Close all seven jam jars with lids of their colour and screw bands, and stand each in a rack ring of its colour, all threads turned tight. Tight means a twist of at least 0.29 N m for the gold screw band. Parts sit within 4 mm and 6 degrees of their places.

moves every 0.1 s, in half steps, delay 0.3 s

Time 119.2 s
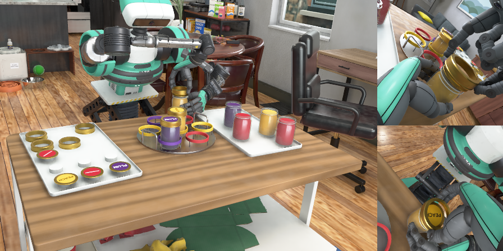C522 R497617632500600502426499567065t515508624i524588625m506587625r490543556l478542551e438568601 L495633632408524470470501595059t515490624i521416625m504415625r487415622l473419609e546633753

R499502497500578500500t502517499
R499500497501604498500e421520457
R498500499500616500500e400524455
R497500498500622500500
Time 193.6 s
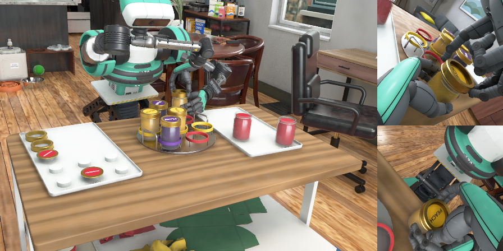C522 R496619631500600502427498568065t515506625i524586626m506586625r490543556l478542551e438567601 L495633632408524469468501595060t515490625i521416625m505415626r487415622l473420609e548629753

R501500498500616500500
R499502497501620498500
R499502497499622497500e386482485
R499502497499622497500
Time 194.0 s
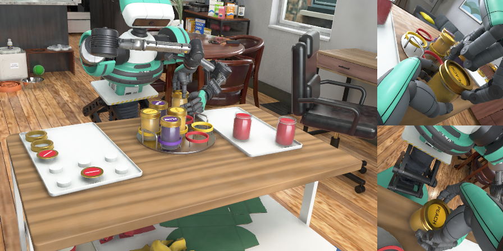C522 R496620631501600501474499597065t515506625i524586626m506586625r490543556l478542551e428569595 L495634632408524469468501595060t515490625i522416625m505415626r487415622l473420609e548630753

R500500496499620497500e404446517
R502500497499614497500
R501500498498608499500t499514500i499492500e447410549
R499500497501594498500e471402564
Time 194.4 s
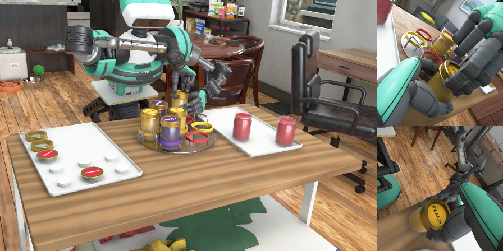C522 R496620631501600501554499584065t516507625i524587626m506587625r490543556l478542551e407567591 L495634632408524469468500595060t515490625i521415625m505415626r487415622l473420609e548630753

R499500497498578499500
R499500497498568499500e505408577 Lt500460490m500514497l499500500
R499502497497566501500t498515499e511442554
R499502497500570500500e517470530
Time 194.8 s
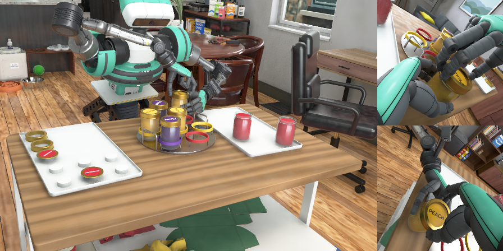C522 R496620631502600500596498529065t517507625i524587626m506587626r490543556l478542551e395551600 L495634632408524469468500595060t516490625i521415625m505415626r487415622l473420609e548629753

R499502497500576500500e527484517
R500502496498582499500t497515499e541490510
R501502498497596501500e565502499
R501502498499610502500e592516490
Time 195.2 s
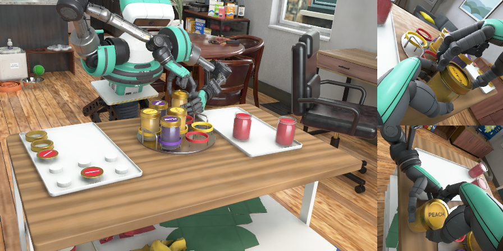C522 R496621631502600500598498482065t516506625i524586626m506586626r490543556l478542551e397539611 L495633632408524469468500595060t516490625i521415625m504415626r487415622l473420609e548630753

R501502498500620500500i499494499e614532485 Lt499459490
R501502498498620499500e620538491
R500502500498604499500
R499500502499582502500t500514500i499497500m500494499e575518517
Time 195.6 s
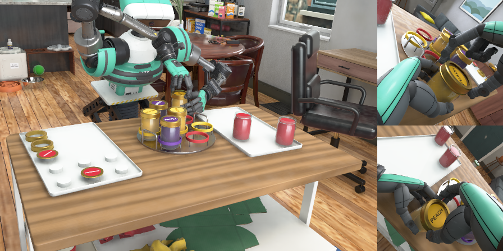C522 R496621631500600499565499424065t515505625i524585626m506586626r490543556l478542551e409538611 L495633632408524469468500595060t516490625i521416625m504415626r487415622l473420609e548630753

R497502501499550502500t500505500i500499500m500498499
R498504499t501500500i500501500m500501500
R498504499502504501500t500499500i500501500m500501500
R497502501502498501500t500499500i500502500m500502500
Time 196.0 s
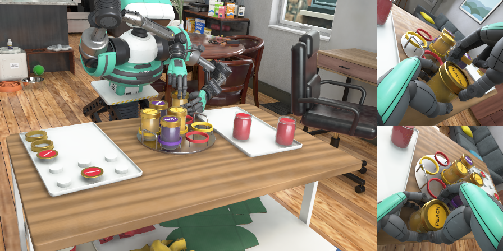C522 R496621631500600499504499400065t514505624i524585625m506585626r490543556l478542551e428544612 L495633632408524469468500595060t515490625i521416625m505415625r487415622l473420609e548630753

R499500502500480500500t500498500i500503500m500503500
R499500502500458500500t500496500i500506500m500506500r500499501l500500501
R500500500500426500500t500495500i500507500m500506500r500498504l500498504
R500500500502400501500t500498500r500499503l500499503
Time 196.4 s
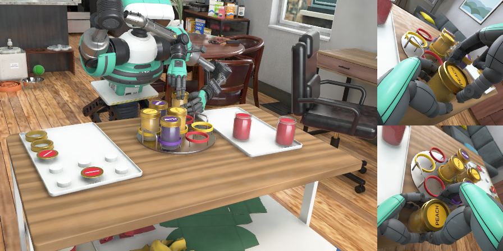C522 R496622631500600499501499400069t514502624i524587625m506587625r490543556l478542551e430545612 L495633632408524469468500595060t515490625i521416625m504415625r487415622l473420609e548630753

R500498500500386500500t500501500r500498506l500499504e397536442
R499498502500384500500r500499504
R499498502500386500500i499500500r500500504l501498504e398558452
R499500502500388500500r500500503
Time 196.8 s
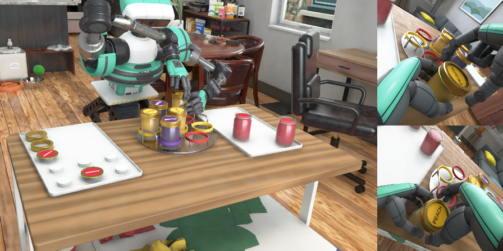C522 R496622631500600499554499416080t514498624i524594625m506593625r490542559l478541554e420548605 L495633632408524469468500595060t515490625i521416625m504415625r487415622l473420609e548630753

R500500500501394498500l501499503
R501498498501400498500r500500502
R501498498503404499500r500500502
R503498499502404501500
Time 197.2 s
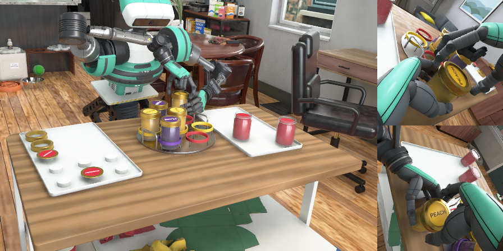C522 R496622631500600498598499478079t514500624i524594625m506593625r490541564l478539558e401558595 L495633632408524468468500595060t515490625i521416625m504415625r487415622l473420609e548629753

R502500501502402501500
R500500500502396501500
R500500500502388501500e567548488
R502500501502384501500
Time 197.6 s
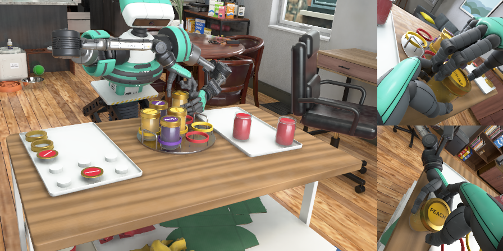C522 R496621631501600499590500544079t514500624i523594625m506593625r490541566l479539559e396571590 L495633632408524468468500595060t515490625i521416625m504415625r487415622l473420609e548629753

R502500504500382500500e603526506
R501500503500382500500
R502500501500382500500e607508525
R502500501499384502500
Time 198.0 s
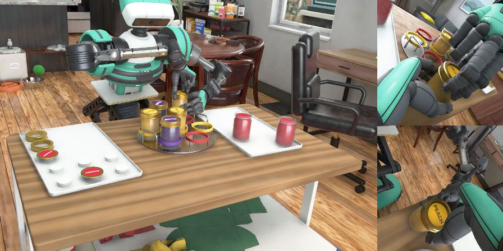C522 R496621631501600501533499594079t514500624i523594625m506593625r490541566l479539559e408581588 L495633632408524468468500595060t515490625i521416625m504415625r487415622l473420609e548629753

R502500501499386502500t501503500i500497500m500498500e596496540
R500500500499412502500t501509500i500491500m500492500
R500498500497442501500t500513500i500487500m500488500e544486523
R500500500497472501500t500502500i500499500m500499500
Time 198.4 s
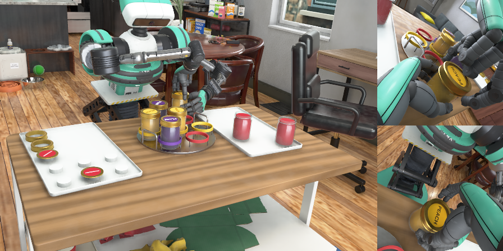C522 R496621631501600502455499589079t514500624i523594625m506593625r490541566l479539559e429584592 L495633632408524469468500595060t515490625i521416625m504415625r487415622l473420609e548629753

R500500500t500506500i500499500m500500499r500500499
Rt500513500i500496500m500498499r500500497l500500498
Rt500517499i500492500m500493499l501500497
Rt500516500r500500497
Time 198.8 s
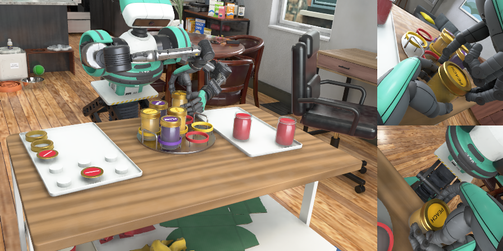C522 R496621631500600502426498567068t516505624i523588625m506588626r490541566l479539559e439582597 L495633632408524468468500595060t515490625i521416625m505415625r487415622l473420609e548630753

Rt500518499i499490500m500491499r500500497l501501497
Rr500500497
R500500500500510500500t500523498i499488500m500489499r500500497l500500498
R500500500500532500500t500525498i499487500m500489499r500500497l500500498e479494489
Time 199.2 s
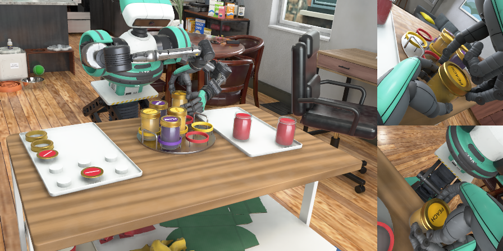C522 R496621631500600502426499567065t516507624i524587625m506587625r490541563l479539557e439582597 L495633632408524468468501595060t515490625i521416625m505415625r487415622l473420609e548629753

R498500499500564500500t501525497l500500498
R498500499500596500500r500501497l500501498e426496467
R500500500500616500500
R498500499500622500500e392490469
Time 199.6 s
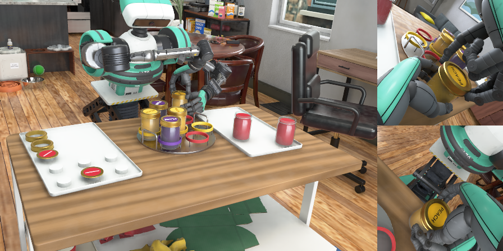C522 R496621631500600502436499577064t515507624i524586626m507587625r490540559l479540554e437582596 L495633632408524469468501595060t515490625i522416625m505415625r487415622l473420609e548630753

R498502499499624497500m499488498r499501499l500501499
R498502499499624497500e384474488
R500502500499622497500
R500500500501614498500t503524497r500501499
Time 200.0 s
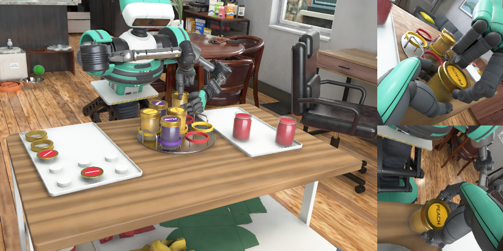C522 R496621631500600501509499600064t515508624i524587626m507587625r490541557l479540552e420581590 L495633632408524469468500595060t514490625i522416625m505415625r487415622l473420609e548629753

R500500500499606497500e436444519
R500500500498600499500
R499500502500596500500
R502500501500594500500
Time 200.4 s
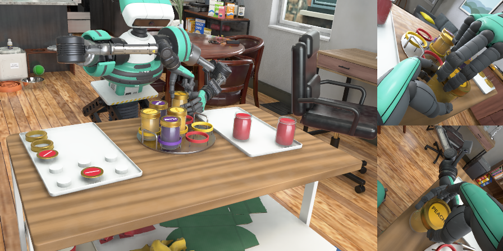C522 R496622631501600501579499561064t515508624i524587626m506587625r490542556l478541551e400575589 L495633632408524469468500595060t514490625i522416625m505415625r487415622l473420609e548630753

R500500500500594500500
R500500500500596500500e547472511
R502500501500600500500e571482507
R503500499500604500500t499524498
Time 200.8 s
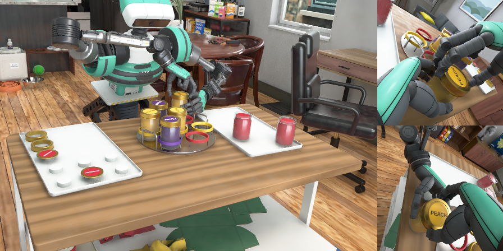C522 R496622631501600499600499499064t516508624i524587626m506587625r490543556l478541551e395562594 L495633632408524469468500595060t514490625i522416625m505415625r487415622l473420609e548630753

R503500499498590499500 Lt502459490i499523497r501506499
R502500501498566499500e563466531
R500500500500542500500
R498500499500530500500
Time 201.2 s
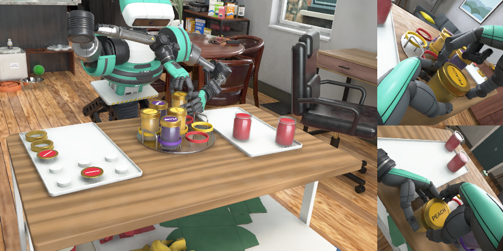C522 R496622631501600499577499436064t516507624i524587626m506587625r490543556l478541551e407556597 L495633632408524469468500595060t515490625i521416625m504415625r487415622l473420609e548629753

R498500499500524500500
R500500500500522500500
R500500500500522500500
R500500500500522500500t502525497m500489499
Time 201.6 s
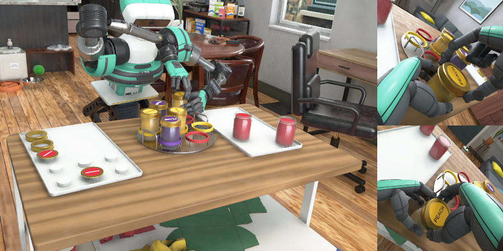C522 R496622631501600498554498416064t515507625i524586626m506587625r490543556l478541551e417552601 L495633632408524469468500595060t515490625i521416625m504415625r487415621l473420609e548630753

R498500499499522502500
R498500499499524502500
R500500500500524500500t505525497m499488498e522492514
R500500500500524500500
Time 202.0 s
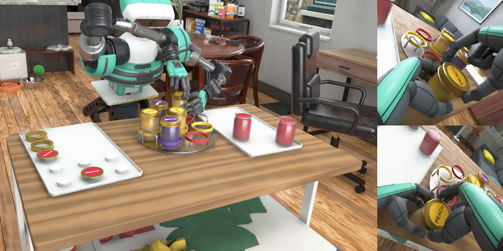C522 R496622631501600498541498409064t513507624i524586626m507587625r490543556l478541551e421550603 L495633632408524469468500595060t515490625i521416625m504415625r487415621l473420609e548630753

R498500499500520500500t509525497i497488499
R498500499500514500500
R500500500500496500500t512526497 L500498500500500500500
R500500500500492500500
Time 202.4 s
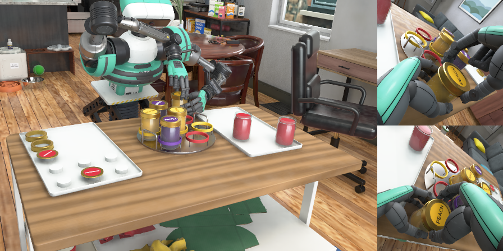C522 R496622631500600498527498404064t510507624i525585626m507588625r490543556l478541551e426549606 L495633632408524470469500595060t515490625i521416625m505415626r487415621l473420609e548630753

hold
hold
R500498500
Rt511526497i497488499 L500500500t501477497i500513499m500508499r500503500
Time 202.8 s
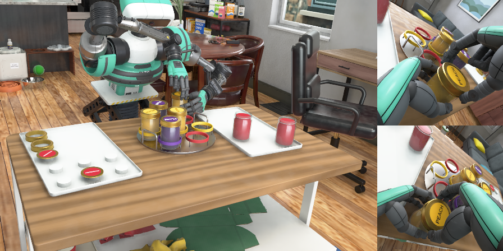C522 R496622631500600498529498404064t513507624i524586626m507587625r490543556l478541551e426549606 L495633632407524471470500596060t514490625i521416625m504415626r487414621l473420609e548630752

Lt500498500i500501500m500501500r500501500
Lt500501500i500499500m500499500r500499500l500499500
Lt500501500i500498500m500499500r500498500l500498500
Rt502526497i498487499m500490499 Lt501502500i500497500m500498500r500497500l500498500
Rt498526497 Lt501502500i500497500m500497500r500497500l500498500
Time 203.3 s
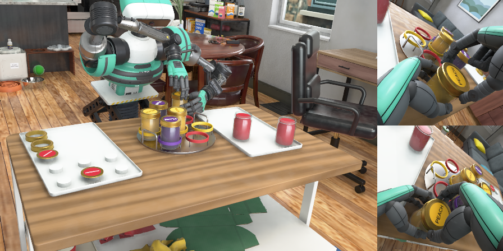C522 R496622631500600498529498404064t515507624i524586626m507587625r490543556l478541551e426549606 L495633632407524471470500595061t514491625i521415626m504414626r487414621l473420609e548630752

Lt501509500i500493500m500492500r500493500l499488498
Rt496525497 Lt501507500l500488498
Lt501504500i500497500m500496500r500498500l500490497
Li500501500m500501500r500502500l500498499
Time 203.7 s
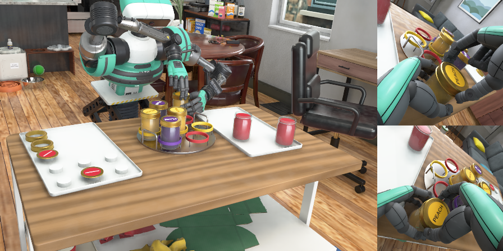C522 R496622631500600498528498404064t522507624i522587625m506586625r490543556l478541551e426549606 L495633632408524470469500595066t514493625i521412626m504412626r487411621l473417609e548630752

Rt497525497i500486499 Lt500499500m500503500l500502501
Lt500499500r500501500
hold
Lt500499500
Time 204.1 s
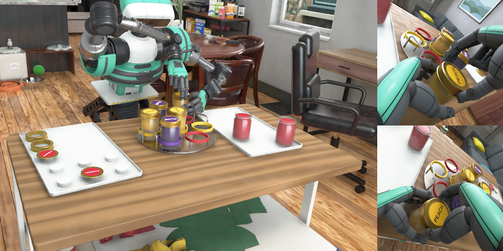C522 R497622631500600498528498404064t519507624i522587625m506586625r490543556l478541551e426549606 L495633632408524470469500595077t515499625i521407626m504406626r487407621l473407608e548630753

R497496501 L502498501t500504500i500496500m500496500r500496500l500496498
R497490501 L510494504t500504500
R500478500t498525497i499487499m501489498 L522488507r500496500
R501460498 L537480509m500499499l499497499
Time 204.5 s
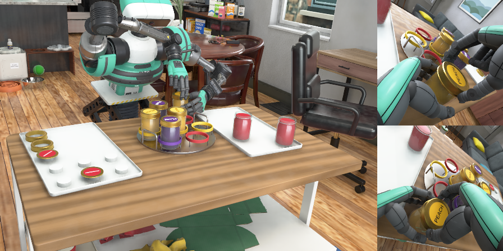C522 R497622631501600498528498404064t517507624i523587625m506587625r490543556l478541551e426549606 L495633632408524470469500595075t515498625i521408626m504408626r487408621l473407608e548630753

R503444495 L553476506500496500500
R507432485500504500500 L569474489500494500500
R515430469500508500500e483484508 L580476468500490500500
R522430450500512500500e487486509 L591480446499486502500
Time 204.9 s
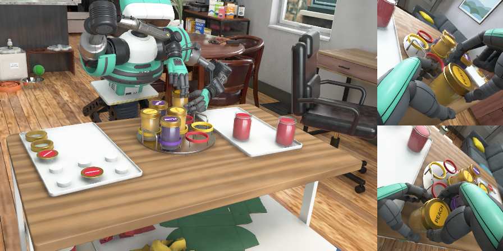C522 R496619631500600498528498404064t515507624i524586625m507587626r490543556l478541551e425548606 L500631633408524470469500595083t515502625i521405626m504404626r487404622l473406607e548628754

R530438434500514500500e495494504 L597486434499484502500
R535452423500516500500e504502500 L599486426500482500500
R538468415500518500500e513506499 L599486426500482500500
R541484410498518499500t502525497m500488498e521512497 L599488426500482500500
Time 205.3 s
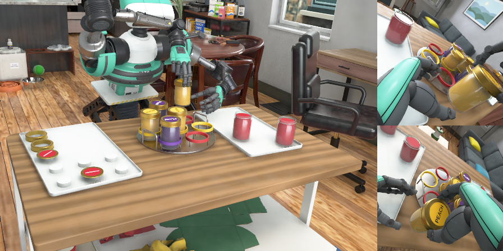C522 R499606626500600498524498403064t514507624i524586625m507587625r490543556l478541551e421546607 L515627627410524464463500593083t515502625i521405626m504404625r487404621l472403606e549628751

R541494405498516499500e527516496 L599490426500482500500
R543502406498516499500e533520497 L601496424500480500500
R540510412498516499500e538520500 L597498426500480500500
R535524423498516499500 L589500431501482498500
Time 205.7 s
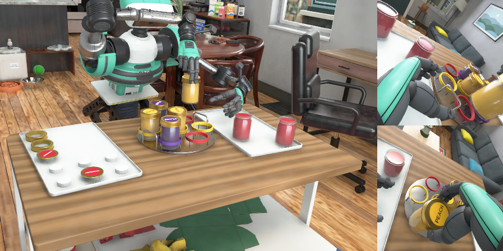C522 R507599609500600499512499401064t514508624i524586625m507587625r490543556l478541551e423547607 L536624612414523454452500588083t515502625i521405626m504404625r487404621l472403606e551631737

R527534439498512499500 L574500443499484497500
R520540458498510499500 L552500460
R511538479 L531500477500492500500
R504526493
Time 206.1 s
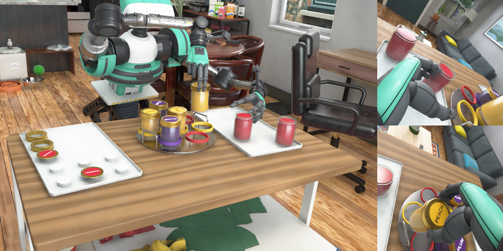C522 R515601591499600499501499400064t515507624i524586625m507587625r490543556l478541551e430551606 L556624596421523444442500582083t515502625i521405626m504404625r487404621l472403606e552630721

R500512500
hold
hold
Rt503525497
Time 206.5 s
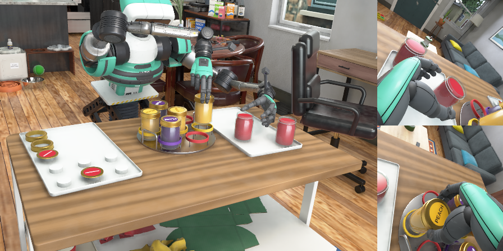C522 R518609585499600499496499400064t515507624i524586625m507587625r490543556l478541551e434556605 L564624590424523440438500578083t515502625i521405626m504404625r487404621l472403606e551629714

hold
hold
hold
hold
